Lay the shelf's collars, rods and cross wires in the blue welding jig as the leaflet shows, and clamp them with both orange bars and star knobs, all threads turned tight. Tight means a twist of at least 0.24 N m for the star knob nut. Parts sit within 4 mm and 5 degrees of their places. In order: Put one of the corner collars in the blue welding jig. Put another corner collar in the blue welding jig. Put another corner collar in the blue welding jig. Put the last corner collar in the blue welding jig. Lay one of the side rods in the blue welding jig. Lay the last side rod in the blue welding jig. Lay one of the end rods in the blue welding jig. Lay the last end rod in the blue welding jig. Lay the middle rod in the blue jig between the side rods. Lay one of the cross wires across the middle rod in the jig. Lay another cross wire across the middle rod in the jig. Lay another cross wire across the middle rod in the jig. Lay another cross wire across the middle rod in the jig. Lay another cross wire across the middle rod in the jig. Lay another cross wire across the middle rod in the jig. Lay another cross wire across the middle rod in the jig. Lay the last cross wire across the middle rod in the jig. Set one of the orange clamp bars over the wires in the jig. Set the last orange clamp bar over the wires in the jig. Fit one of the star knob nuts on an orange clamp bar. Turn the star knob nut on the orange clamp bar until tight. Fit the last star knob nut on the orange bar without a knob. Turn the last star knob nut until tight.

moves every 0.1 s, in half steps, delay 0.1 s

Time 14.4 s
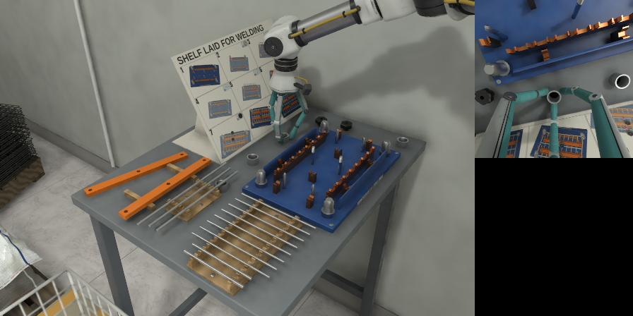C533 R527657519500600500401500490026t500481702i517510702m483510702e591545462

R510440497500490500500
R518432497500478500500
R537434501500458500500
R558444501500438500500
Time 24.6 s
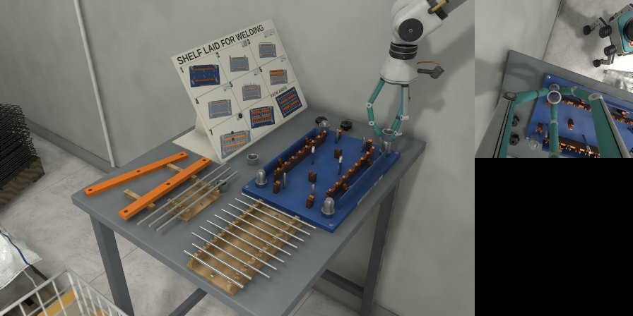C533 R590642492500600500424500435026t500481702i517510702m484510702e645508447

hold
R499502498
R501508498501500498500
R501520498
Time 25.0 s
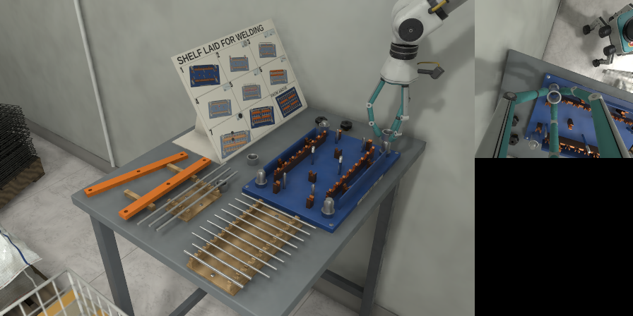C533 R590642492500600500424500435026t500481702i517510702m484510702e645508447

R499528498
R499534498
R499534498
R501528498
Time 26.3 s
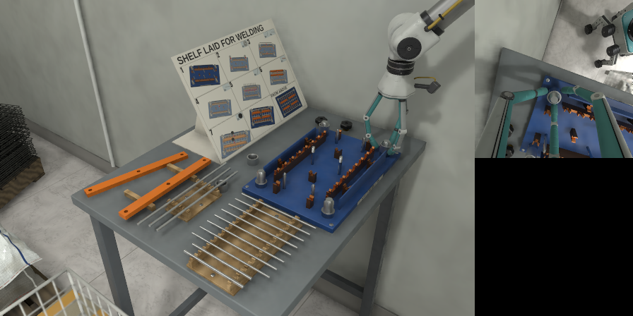C533 R590651492500600500424501435036t500478701i522514703m479513702e641511450

Rt500496500i502500499m498500499
Rt500499500i501500499m499500499
Ri500500499m500500499
Ri499500498
Rm500500499
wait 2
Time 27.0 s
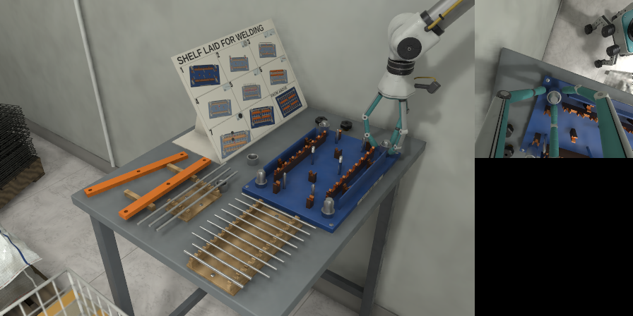C533 R590651492500600500424501435040t500473700i523513699m477514700e641511450

hold
R498480499i501500500e506508500
R493464498500502500500
R474448496500506500500
R451446496500510500500
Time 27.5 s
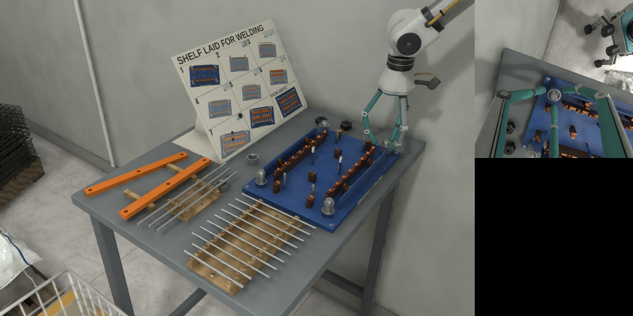C533 R589646492500600500423500436041t500473700i523513699m477514700e643510449

R418454497500514500500
R389466496500518500500
R367480496500524500500
R354490495500528500500e417554545
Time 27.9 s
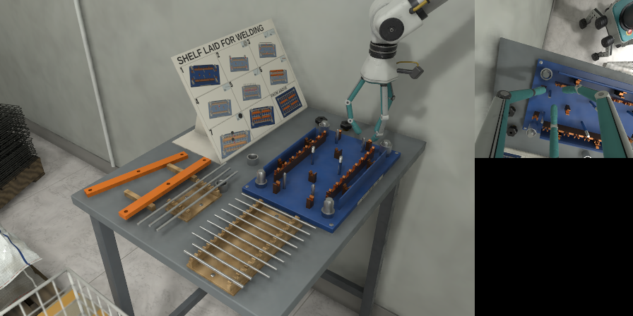C533 R573640492500600500417500444041t500473700i524513699m477514700e636512452

R348496496500530500500
R346498495500532500500
R348496496500534500500
R350498494500534500500
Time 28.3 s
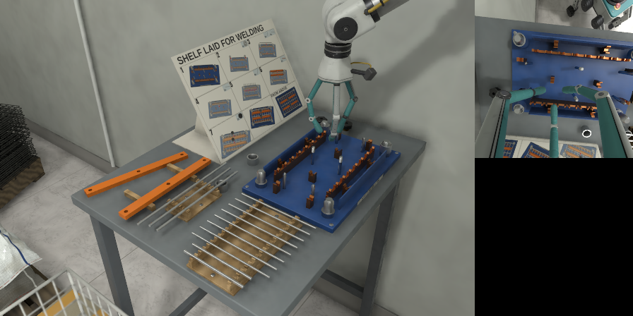C533 R546640492501600500408501460041t500473700i524513699m477514700e621522459

R350498494501532502500
R351500493502530501500
R358504494502528501500
R370512495502526501500
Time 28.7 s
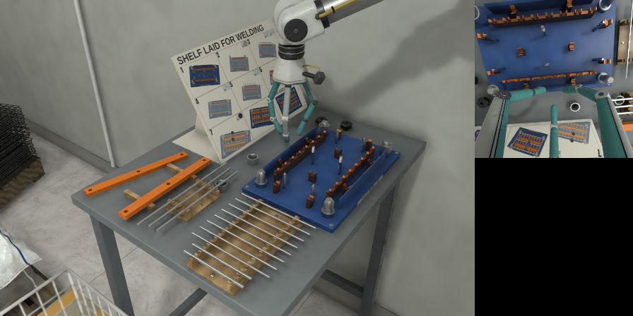C533 R521640492501600500402501478041t500473700i524513699m477514700e603535463

R394528497501520502500
R420542496501516502500
R450550497501510502500
R474548496502508501500
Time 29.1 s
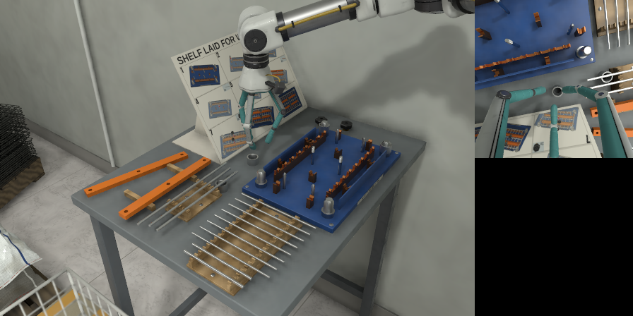C533 R504647492501600499401500488041t500473700i524513699m477514700e588546462

R491532498
hold
R503502497
R503498497500500500500
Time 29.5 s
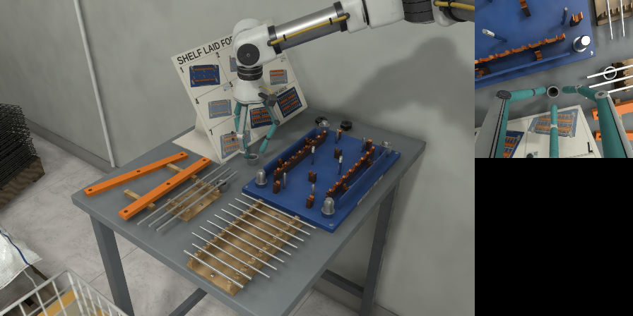C533 R503651492500600500400500490041t500473700i524513699m477514700e586548461

hold
hold
R503506497
R505516497
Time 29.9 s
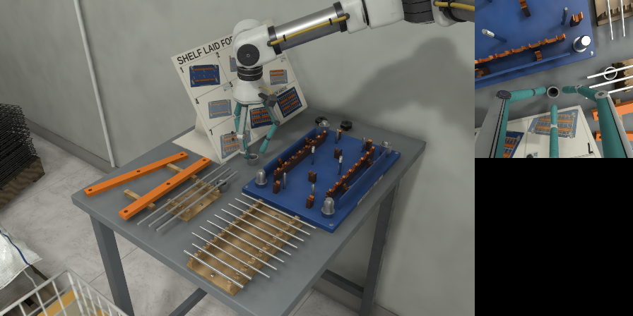C533 R503652492500600500400500490041t500473700i524513699m477514700e586549461

R505524497
R503524497
R503520497
R503514497
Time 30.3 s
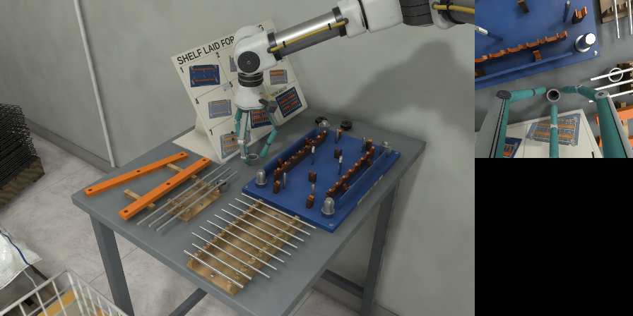C533 R503656492501600500400500490041t500473700i524513699m477514700e585550461

hold
hold
R501498498
hold
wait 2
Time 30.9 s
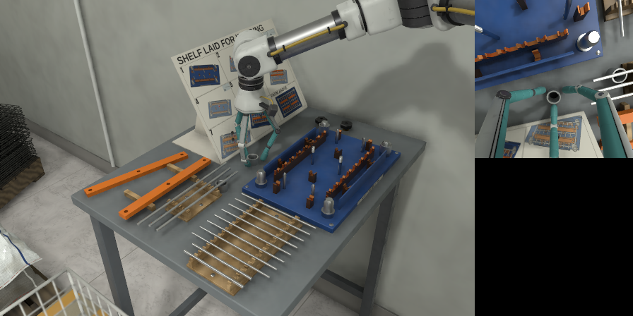C533 R503658492500600500400500490041t500473700i524513699m477514700e585551461

hold
R503496497
R505496497
hold
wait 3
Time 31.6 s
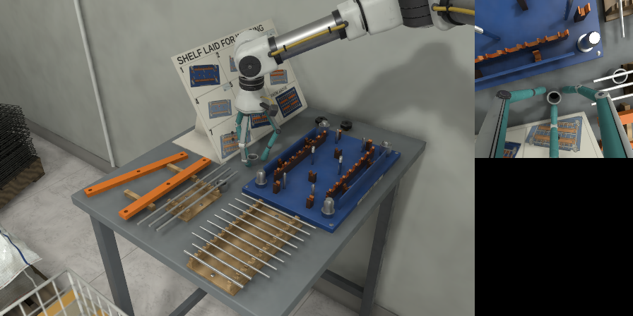C533 R504658492500600500400500490041t500473700i524513699m477514700e585550461

Rt500503501i497498501m503498501
hold
Rt500504501i497498501m503498501
Rt500505500i496498501m504497501
Rt500506500i496498501m504497501
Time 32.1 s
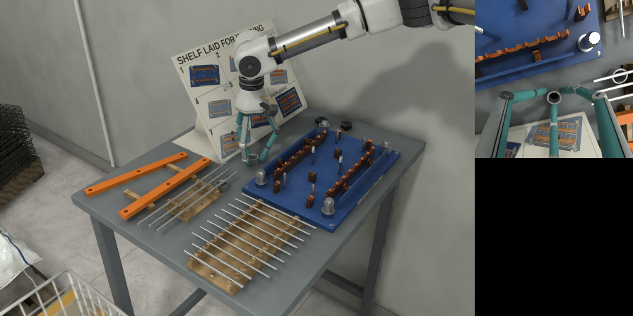C533 R504658492500600500400500490032t500478701i520511701m481511701e585550461

Rt500506500i495498501m505497500
Rt500506500i494497500m506496499
Rt500507499i493496499m507496499
Rm507496498
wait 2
R503476497
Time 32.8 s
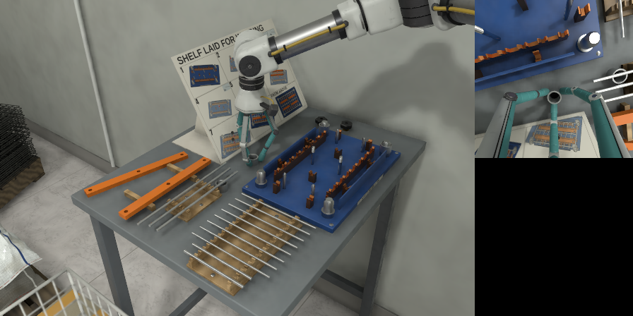C533 R504658492500600500400500490026t500482702i517510702m483510702e585550461

R503452497
R508428492
R516418481500504500500
R530424457500510500500
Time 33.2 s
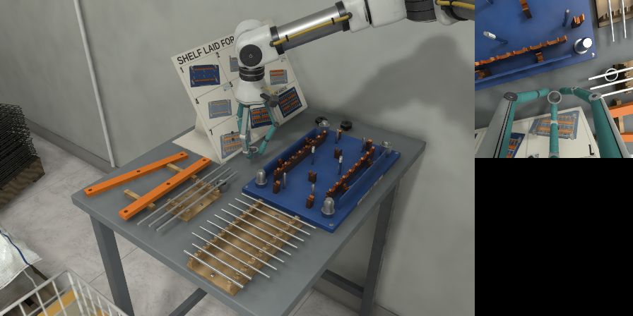C533 R505648491500600500400500491026t500482702i518510702m483510702e589546462

R545434436500514500500
R563454409500520500500
R578470389500524500500e575444503
R589484373498528501500e576446499
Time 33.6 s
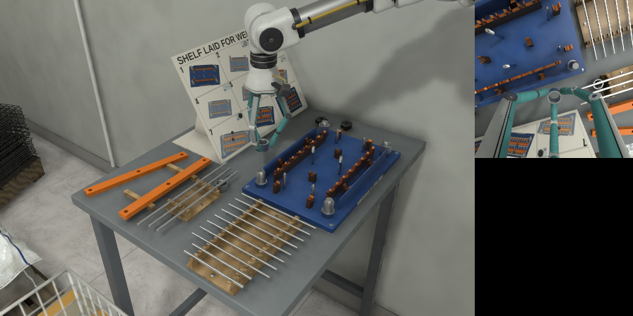C533 R513640478500600501400500501026t500482702i518510702m483510702e600536463

R593492366498532501500e575448495
R597496363498532501500e570452492
R598498361498532499500
R593500364498528499500
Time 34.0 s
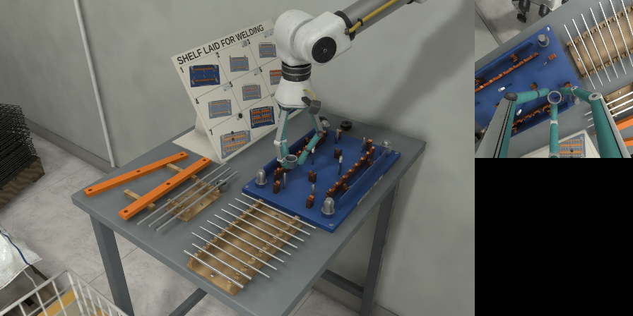C533 R529639455499600501402499520026t500482702i518510702m483510702e613527461

R587504374498524499500
R571510399498518501500
R551514427498512501500
R529512459
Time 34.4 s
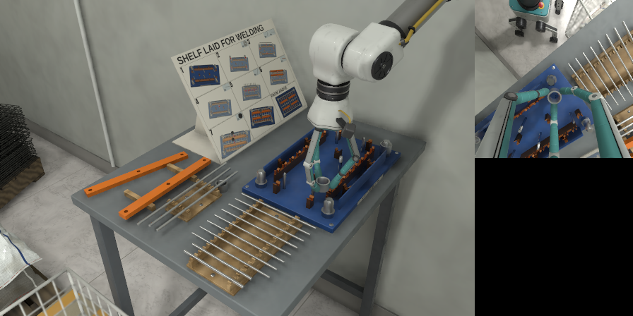C533 R542640436499600501405499531026t500482702i518510702m483510702e618522460

hold
hold
hold
hold
hold
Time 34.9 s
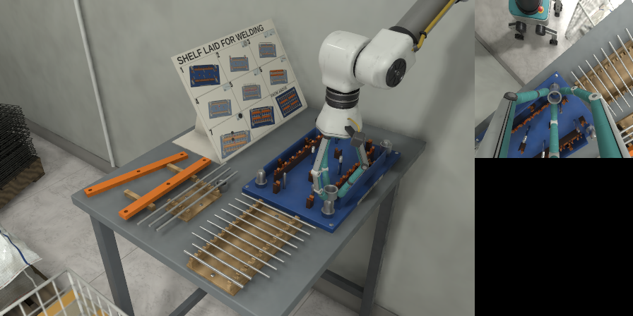C533 R543642434500600500405500532026t500482702i518510702m483510702e618522460

hold
R499498498
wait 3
R501504496500502500500
R501510496
R501520496
